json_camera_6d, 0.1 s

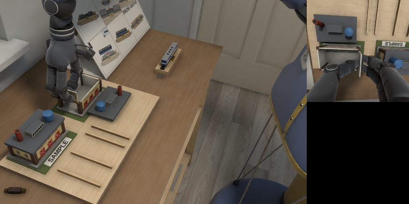R -243 -29 875, -9 78 61, -37 55 -75, 0, tips 0 -6 176, 15 14 178, -15 14 178. Camera 667, 6 -74 -67
{"arm": {"position": [-0.243, -0.029, 0.875], "rotation": [0.926, 0.291, -0.242, -0.368, 0.548, -0.751], "gripper": 0.000, "thumb": [0.000, -0.006, 0.176], "index": [0.015, 0.014, 0.178], "middle": [-0.015, 0.014, 0.178]}}

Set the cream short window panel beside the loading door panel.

{"arm": {"position": [-0.243, -0.029, 0.876], "rotation": [0.926, 0.291, -0.242, -0.369, 0.548, -0.751], "gripper": 0.000, "thumb": [0.000, 0.010, 0.167], "index": [0.015, -0.001, 0.172], "middle": [-0.015, 0.000, 0.172]}}
